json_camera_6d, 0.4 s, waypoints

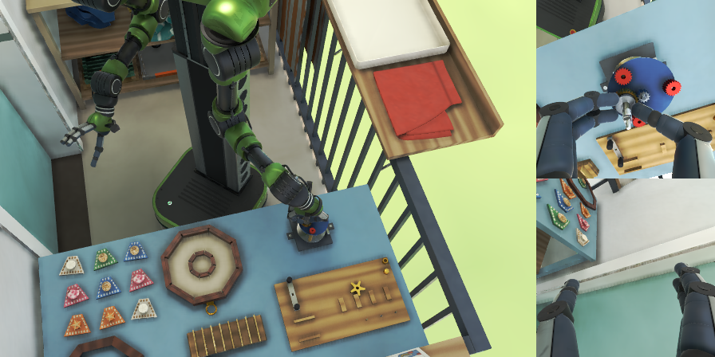R -602 -85 1644, -45 85 -28, -27 -43 -86, 126, tips 0 -75 146, 12 74 147, -12 74 147. L 127 138 1679, 2 45 89, 99 14 -9, 15, tips 0 16 130, 12 -16 131, -12 -16 131. Base. Camera 1674, 3 -45 -89
{"right": {"position": [-0.602, -0.085, 1.644], "rotation": [0.853, 0.309, -0.421, -0.271, -0.427, -0.863], "gripper": 0.126, "thumb": [0.000, -0.075, 0.146], "index": [0.012, 0.074, 0.147], "middle": [-0.012, 0.074, 0.147]}, "left": {"position": [0.127, 0.138, 1.679], "rotation": [0.167, -0.883, 0.439, 0.986, 0.141, -0.092], "gripper": 0.015, "thumb": [0.000, 0.016, 0.130], "index": [0.012, -0.016, 0.131], "middle": [-0.012, -0.016, 0.131]}, "base": [0.000, 0.000, 0.000]}

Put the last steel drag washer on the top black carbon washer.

{"right": {"position": [-0.601, -0.084, 1.643], "rotation": [0.853, 0.307, -0.421, -0.268, -0.435, -0.860], "gripper": 0.126, "thumb": [0.000, -0.075, 0.146], "index": [0.012, 0.074, 0.147], "middle": [-0.012, 0.074, 0.147]}, "left": {"position": [0.127, 0.138, 1.680], "rotation": [0.160, -0.880, 0.446, 0.987, 0.134, -0.090], "gripper": 0.022, "thumb": [0.000, 0.019, 0.130], "index": [0.012, -0.019, 0.131], "middle": [-0.012, -0.019, 0.131]}, "base": [0.000, 0.000, 0.000]}
